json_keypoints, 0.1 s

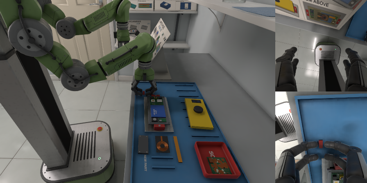R 438 -116 10, -1 -6 -100, 98 -22 0, 14, tips 19 -15 131, 18 15 131, -18 15 131, -18 -15 131. L 372 122 125, 0 0 -100, 0 -100 0, 126, tips 18 74 147, 18 -74 147, -18 -74 147, -18 74 147. Base. Camera 288 -692 465, 16 79 -59, 98 -20 0
{"right": {"points": [439.3, -108.6, 129.4, 421.1, -112.0, 9.6, 454.6, -119.6, 9.7], "thumb": [18.6, -15.1, 130.6], "index": [18.4, 15.2, 130.6], "middle": [-18.4, 15.0, 130.7], "ring": [-18.4, -14.8, 130.6]}, "left": {"points": [372.5, 122.1, 245.0, 372.3, 49.1, 124.9, 372.3, 195.2, 125.0], "thumb": [18.4, 74.0, 146.6], "index": [18.4, -74.1, 146.5], "middle": [-18.4, -74.1, 146.5], "ring": [-18.4, 74.1, 146.5]}, "base": [0.0, 0.0, 0.000]}

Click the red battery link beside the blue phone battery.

{"right": {"points": [438.9, -108.3, 126.3, 420.8, -111.6, 6.5, 454.0, -119.4, 6.5], "thumb": [18.6, -15.4, 130.5], "index": [18.4, 15.7, 130.3], "middle": [-18.4, 14.9, 130.3], "ring": [-18.4, -14.7, 130.3]}, "left": {"points": [372.3, 122.1, 244.9, 372.2, 49.2, 124.9, 372.2, 195.3, 125.0]}, "base": [0.1, 0.0, 0.000]}
